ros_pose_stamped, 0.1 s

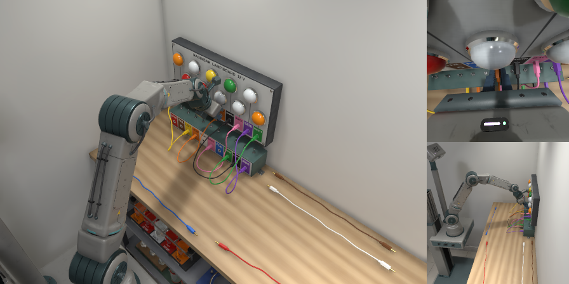R 697 196 165, 58 1 -82, 1 -100 0, 12. Base. Camera -46 -486 960, 54 50 -68, 69 -72 1
pose: {position: {x: 0.6966, y: 0.1962, z: 0.1653}, orientation: {x: -0.953, y: -0.005, z: -0.302, w: 0.003}}
gripper: {position: 0.0121}
base: {forward: 0.0000, left: 0.0000, turn_left: 0.000}

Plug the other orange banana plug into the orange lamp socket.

pose: {position: {x: 0.7087, y: 0.1950, z: 0.1660}, orientation: {x: -0.948, y: -0.005, z: -0.317, w: 0.002}}
gripper: {position: 0.0000}
base: {forward: -0.0001, left: 0.0000, turn_left: 0.000}
